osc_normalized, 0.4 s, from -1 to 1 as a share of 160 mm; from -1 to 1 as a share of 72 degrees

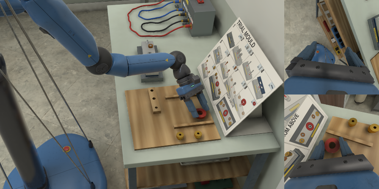R 595 -381 38, 18 -68 -71, -97 -25 0, 49. L 201 233 124, 49 7 -87, 55 -80 24, 94. Base. Camera 34 -1085 968, 29 66 -69, 92 -40 0

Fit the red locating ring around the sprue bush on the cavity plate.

[-0.050, 0.538, 0.164, 0.004, 0.002, 0.260, 0.17, 0.000, 0.000, 0.000, 0.000, 0.000, 0.000, -1.00, 0.000, 0.000, 0.000]
